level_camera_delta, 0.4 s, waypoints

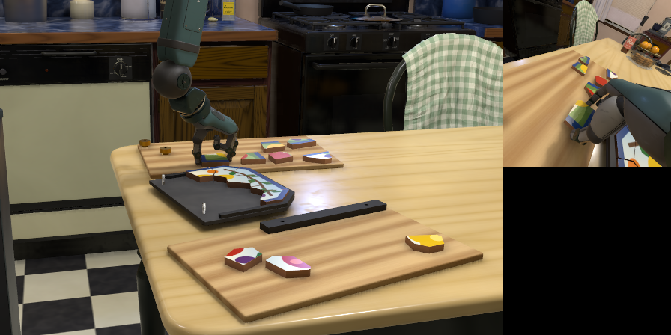R -71 425 1452, -11 95 30, 93 0 36, 36, tips 15 11 124, 15 79 125, 7 44 63. Base. Camera 1198, 1 29 96, 100 -2 0

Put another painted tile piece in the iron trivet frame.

R500501498525525507485t501513499i501488499m500500500 B500500500
